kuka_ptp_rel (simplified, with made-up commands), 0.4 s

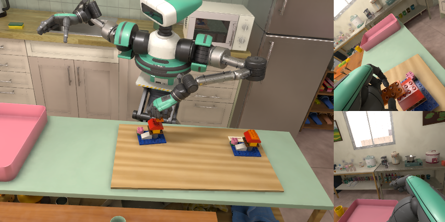R joints 70 116 -20 142 64 -90 127, 388 -426 1225, 77 -11 -63, 6 -97 24, 96, tips 15 -12 123, 21 106 124, 4 106 125, -13 107 122, -28 104 102. L joints 114 60 -106 120 106 -45 -13, 439 81 943, -2 -6 -100, -38 92 -4, 16, tips 18 -25 107, 17 -67 108, 7 -45 63, -11 -43 56, -22 -42 51. Torso joints 214. Base. Camera 1468 273 1677, -83 -13 -55, -21 97 10

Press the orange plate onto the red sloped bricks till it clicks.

R: PTP_REL {A1 0.09, A2 0.06, A3 -0.04, A4 0.03, A5 0.05, A6 0.02, A7 -0.01}
L: PTP_REL {A1 -0.73, A2 -1.73, A3 -2.65, A4 2.93, A5 -7.69, A6 2.59, A7 11.20}
L: GRIP(0.7)
